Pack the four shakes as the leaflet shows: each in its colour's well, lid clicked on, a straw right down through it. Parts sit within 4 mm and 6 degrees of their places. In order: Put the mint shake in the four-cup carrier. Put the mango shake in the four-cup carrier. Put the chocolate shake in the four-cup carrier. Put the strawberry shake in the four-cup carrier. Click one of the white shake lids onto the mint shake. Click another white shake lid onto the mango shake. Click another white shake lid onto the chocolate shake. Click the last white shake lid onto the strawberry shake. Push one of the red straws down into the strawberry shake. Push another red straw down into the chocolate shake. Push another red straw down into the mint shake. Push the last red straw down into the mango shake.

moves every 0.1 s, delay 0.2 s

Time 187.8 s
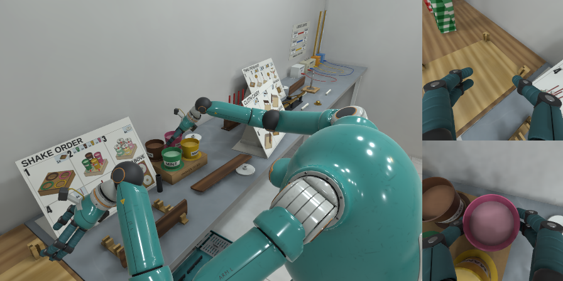C529 R453654544439576520530500595080t500448645i512546647m488545647e562622521 L406628369423561480474499596069t500544646i512458647m488458647e480638329

Rm500504500
hold
R501496500t500495500i500506500m500506500 L501500502500501500500t500492500i500508500m500508500
R503490499t500495500i500506500m500506500 L504500505499503501500t500488500i500512500m500512500
R506480498 L508501511498507503500t500488500i500512500m500512500
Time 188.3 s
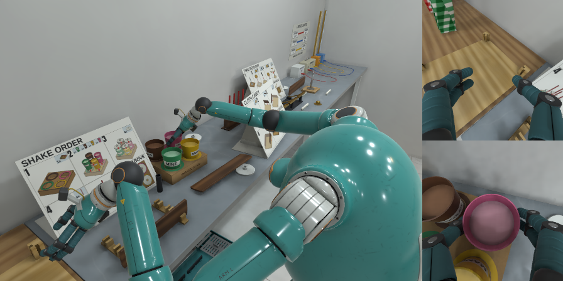C529 R453654544439576520530500595082t500449645i512549647m488549647e562621521 L406628369423561480474499596069t500544646i512458647m488458647e480638329

R509470496 L513502517496512504500t500497499i500503499m500503499
R512467495499502499500t500502500i500499500m500498500 L516502522495515505500t500490497i500508498m500508498
R515471494498505499500i500498500 L518502525495517506500t500496499i500503499m500503499e509504489
R517478493497509498500 L518503526495518506500t500490498i500508499m500508499e509503488
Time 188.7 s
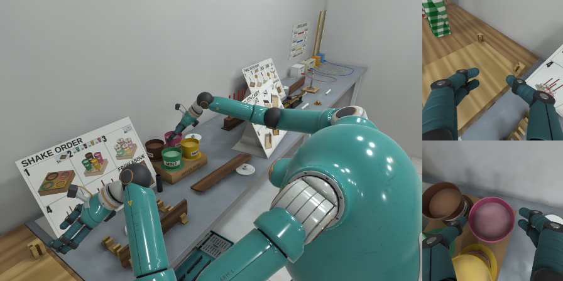C529 R456644543439576520531500595092t500445646i512554647m488554647e564618524 L410628375419557487487503599047t500533645i512469646m488469647e483640327

R518486492495513498500 L518503525495517506500t500502501i500499501m500499501e509503489
R519491491493516497500 L518503525495517506500e508503491
R519494491493517497500 L519502525495518506500e508502490
R519494491493517497500 L519503525495518505500e507501490
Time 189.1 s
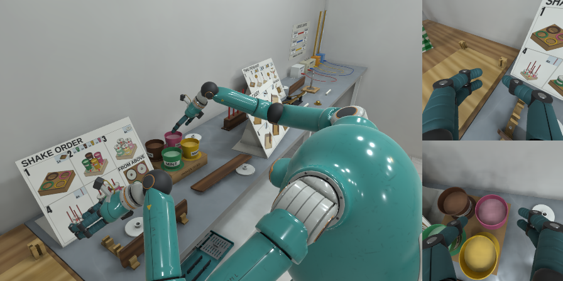C529 R464636540444579524545504589088t500447645i512552647m488552647e567616526 L417629387413549505511511599036t500526644i512474646m488473646e486641323

R520494491493517497500 L519502524495517506500e507500491
R520494491493517496500 L519502524495517506500e506499491
R519495491493517496500 L520502524495518506500e506498491
R518495491493517497500e499493501 L519502524495518506500e505497491
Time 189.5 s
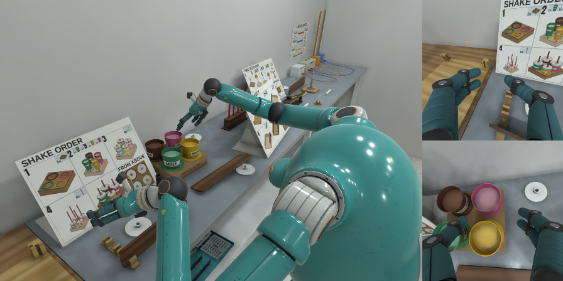C529 R473633536455584529567511574088t500447645i512552647m488552647e567615527 L425630398412542524535521591041t500529645i512472647m488471647e489641319

R519495491494517497500e502489504 L520502524495518506500e504496492
R520497491494517496500e503488505 L520502523495518506500e502495493
R520499490493517496500e502489504 L520503523495518506500e501494493
R519500490493517497500e503490504 L520503523495517506500e500492495
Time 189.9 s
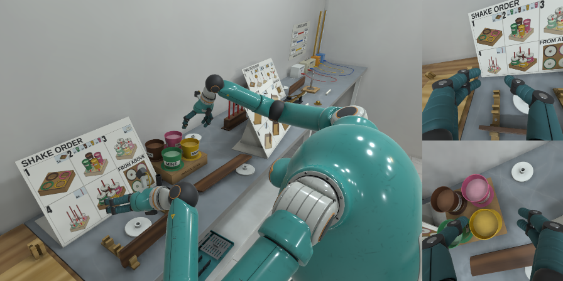C529 R481631532466589531584513553088t500447645i512552647m488552647e567612528 L434631409418537543555532577041t500529645i512472647m488471647e491640315

R518501489493517497500e504490503 L520501523495517506500
R518505489493517497500e504492503 L520502523495518505500
R518507489493517497500e504494503 L521502523495518505500
R516508488493517497500e503495503 L521502523495518506500
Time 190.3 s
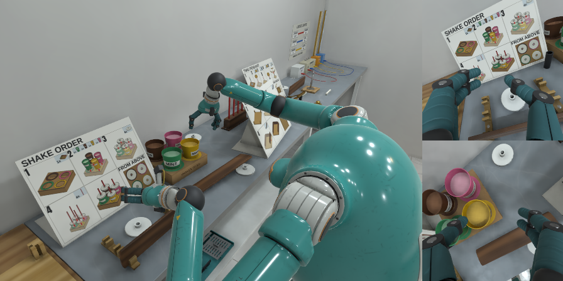C529 R490632528478593528595513529088t500447645i512552647m488552647e569608530 L443632419428535560569543558041t500529645i512472647m488471647e490636314

R515509488493517497500e503495503 L521502523495518506500
R514512489492517497500e503496503 L521503522494518506500
R513513489492517497500e504496502 L522501522495517506500
R512515489493517496500e503498502 L522502522495517506500
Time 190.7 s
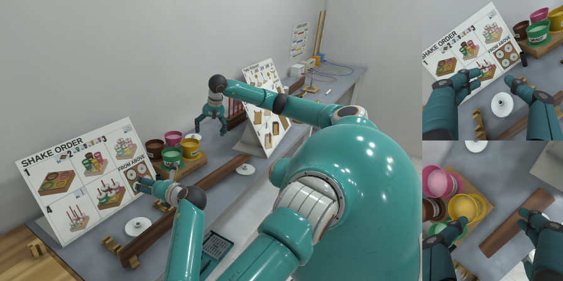C529 R497636523489597523599511503088t500447645i512552647m488552647e571606531 L452633430443535574577553535041t500529645i512472647m488471647e486631314

R511516490493517497500e503498502 L522502522495518506500
R510518490493517497500e504499503 L522503522494518505500
R509516490493517497500e504498502 L522500522494518506500
R508518490493517497500e503500502 L522502522495518506500
